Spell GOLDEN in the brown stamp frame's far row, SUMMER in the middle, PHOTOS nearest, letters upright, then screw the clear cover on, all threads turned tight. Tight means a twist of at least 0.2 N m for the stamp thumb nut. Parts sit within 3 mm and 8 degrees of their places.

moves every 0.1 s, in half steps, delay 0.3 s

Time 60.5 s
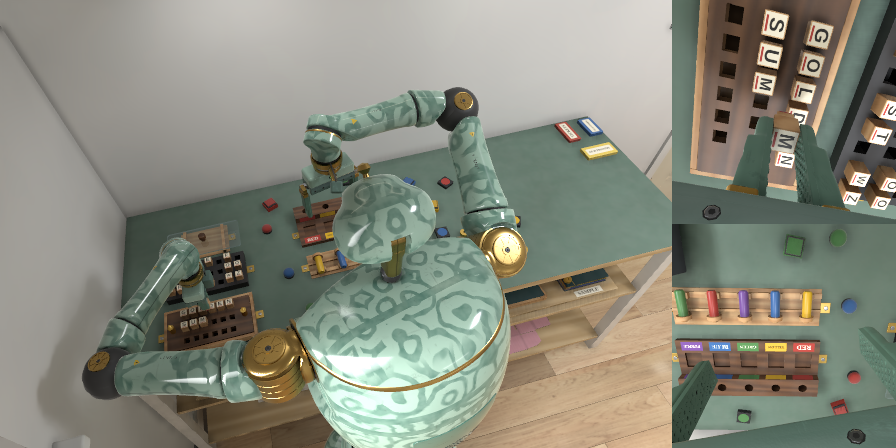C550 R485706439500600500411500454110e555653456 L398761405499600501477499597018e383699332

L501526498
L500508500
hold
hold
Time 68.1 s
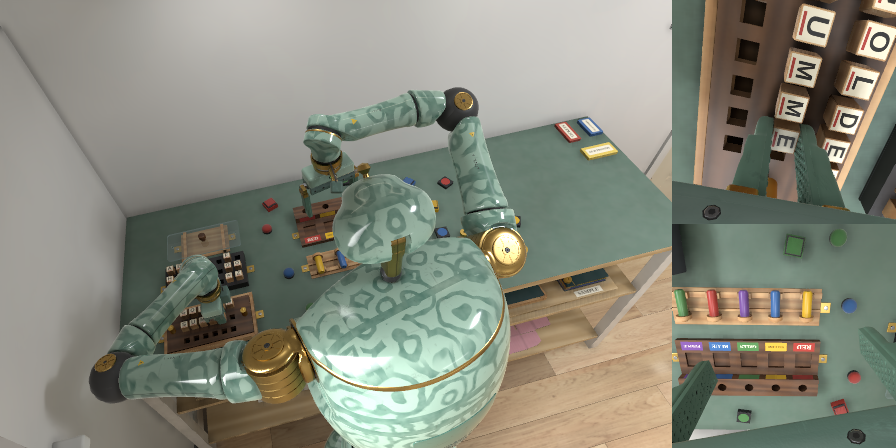C550 R485706440500600500411500454110e555653456 L406774402500600500477500597018e384704334

L500486500
L500464500
L489458507
L468470523
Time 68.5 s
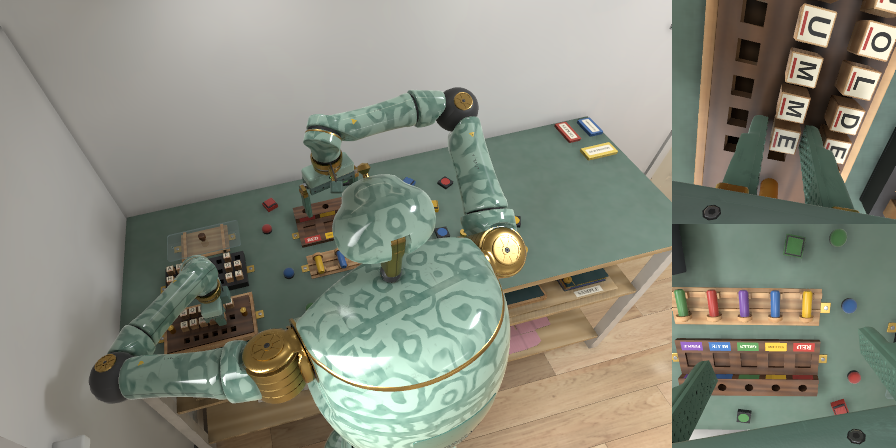C550 R485706440500600500411500454110e555653456 L406774401500600500477500597026e384704334

L445484540
L424492553
L413498559
L410500561e506500554
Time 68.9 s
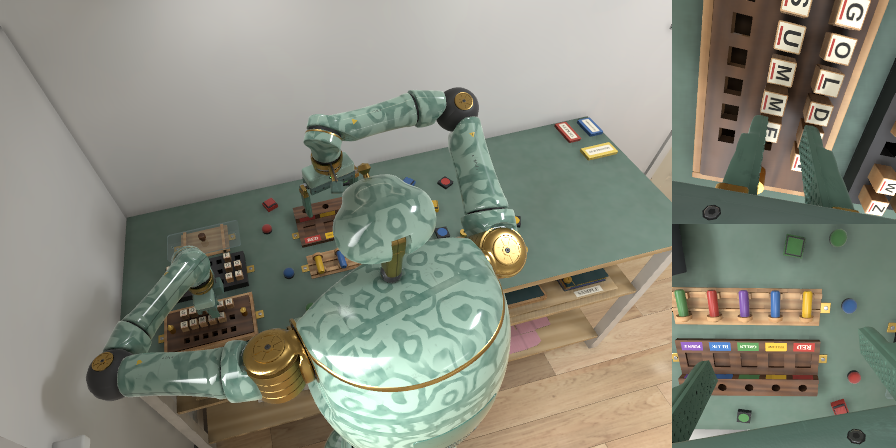C550 R485706439500600500411500454110e555653456 L401767405500600500477500597026e384702334

L414500557
L426500550
L447504536
L467508522502500504500
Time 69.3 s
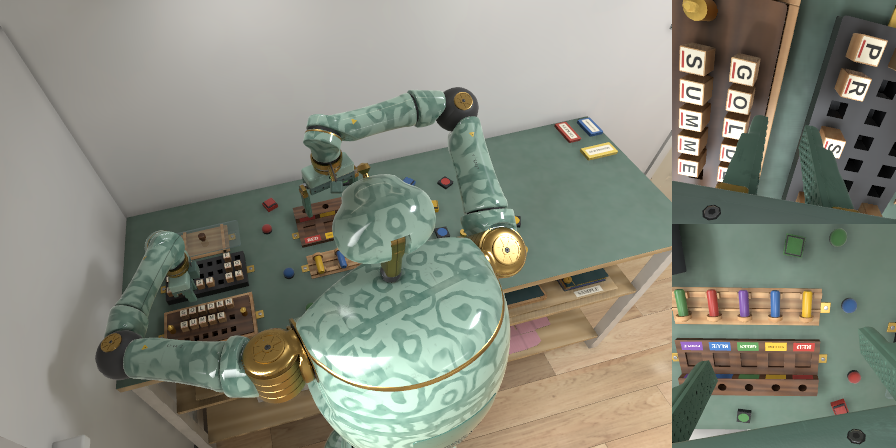C550 R485706440500600500411500454110e555653456 L383767418501600499477501597026e384702344

L482520511
L494536503
L498536499
hold
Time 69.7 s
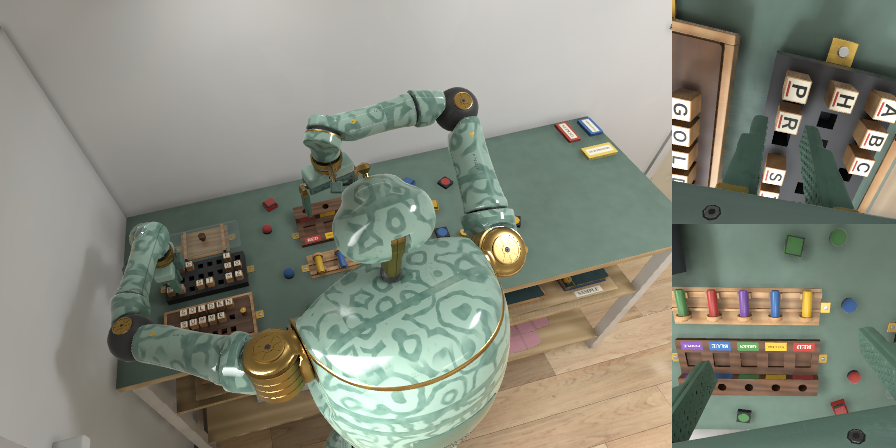C550 R485706440500600500411500454110e555653456 L373768425500600500477500597026e386703353

hold
hold
L500500500500500500485
hold
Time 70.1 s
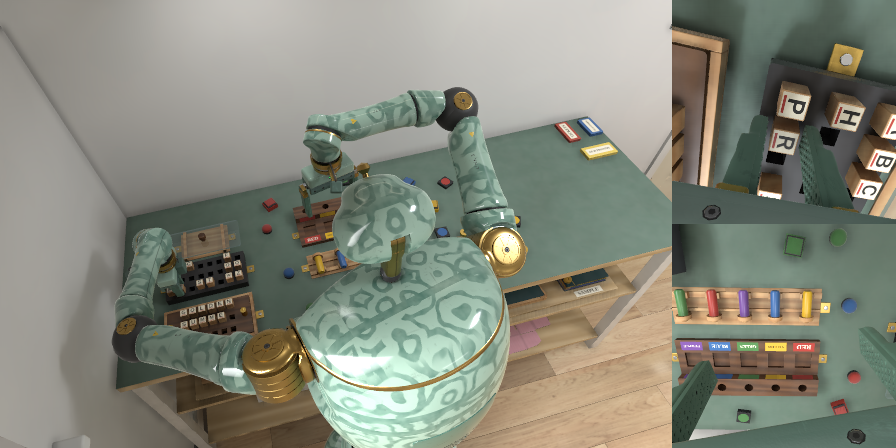C550 R485706440500600500411500454110e555653456 L372774425499600500477499597026e387706354

hold
hold
L503490499
L503474499500500500504
L503458499
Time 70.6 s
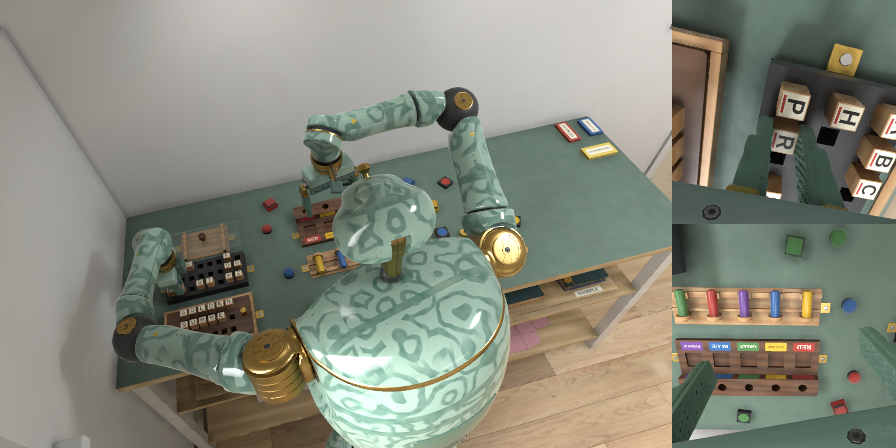C550 R485706440500600500411500454110e555653456 L372774425499600500477499597018e387706354

L504444498
L515446490
L534462480
L554480471
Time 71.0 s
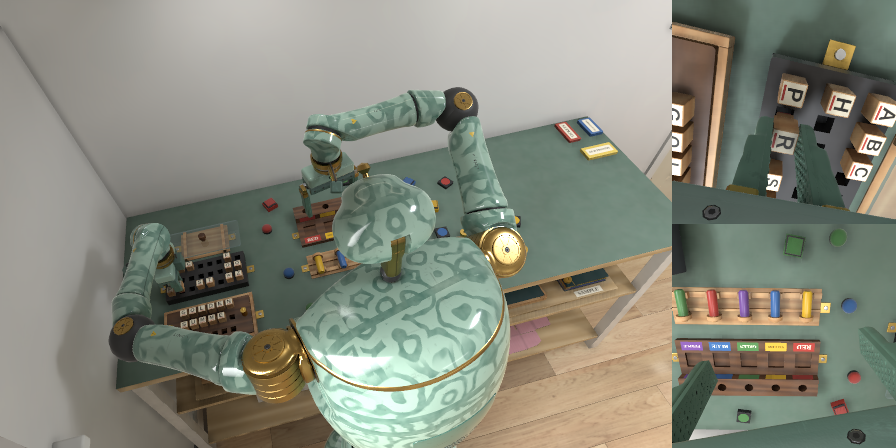C550 R485706440500600500411500454110e555653456 L373767425499600501477499597018e387704354

L568492461
L579498455
L581500454499500497500
L583500455
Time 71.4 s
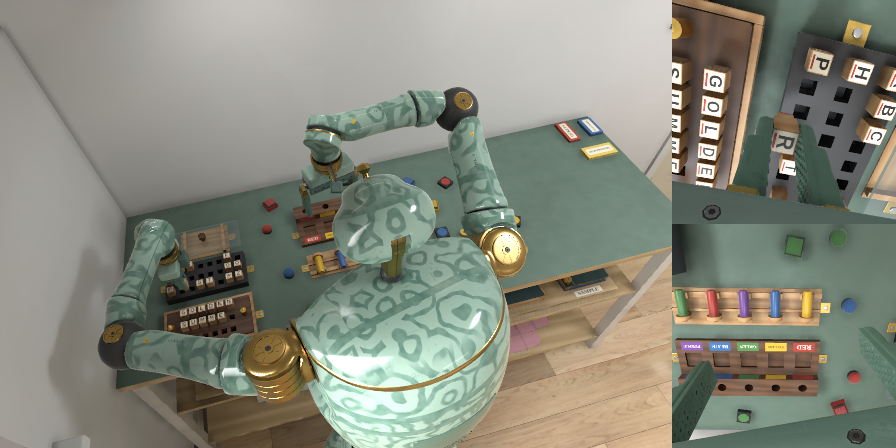C550 R485706440500600500411500454110e555653456 L381760420498600501477499597018e385700348

L584502454
L578500457e499490478
L567500463
L551504471
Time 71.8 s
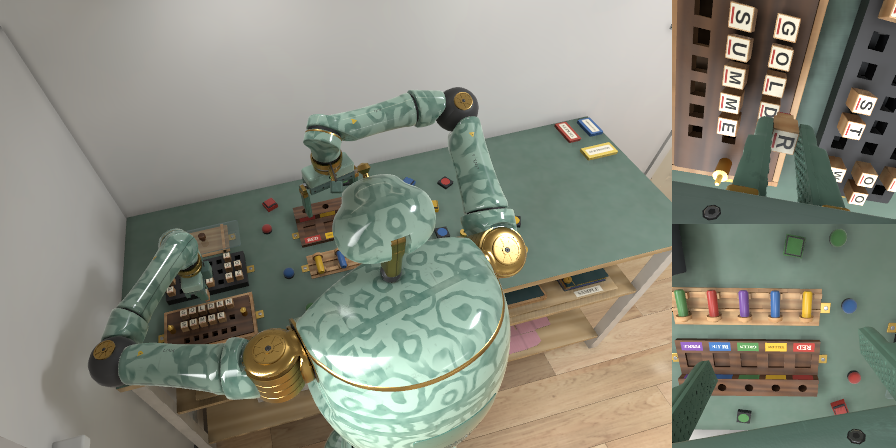C550 R485706440500600500411500454110e555653456 L398760411499600501477499597018e384700340

L532514481
L515524490
L506536497
L503532499
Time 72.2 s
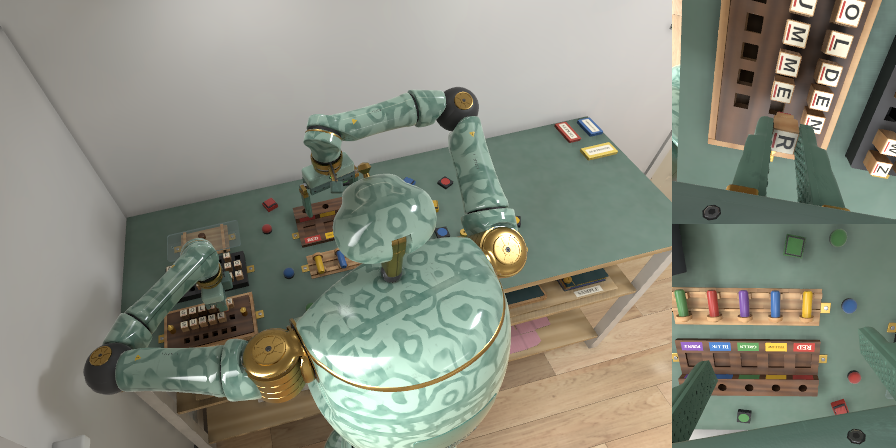C550 R485706439500600500411500454110e555652456 L410761404499600501477499597018e383698336

L500516500
hold
hold
L500502500
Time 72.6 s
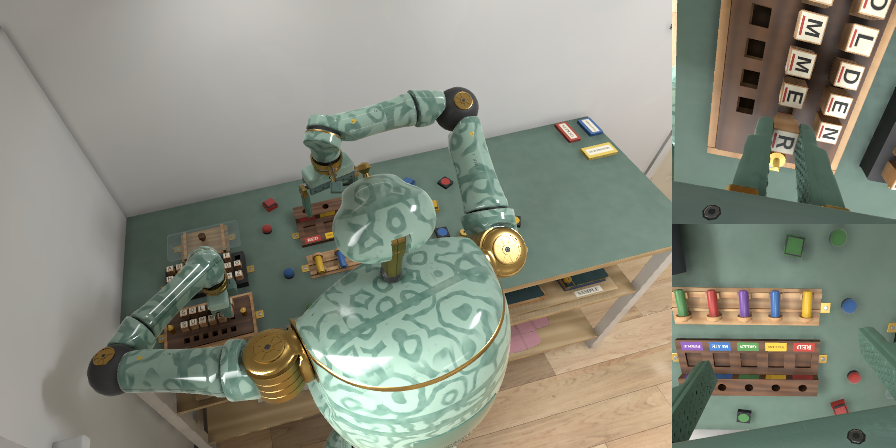C550 R485706440500600500411500454110e555652456 L412768403500600500477500597018e384701336

L499508502
L499514502
L500518500
L500522500
L501524498
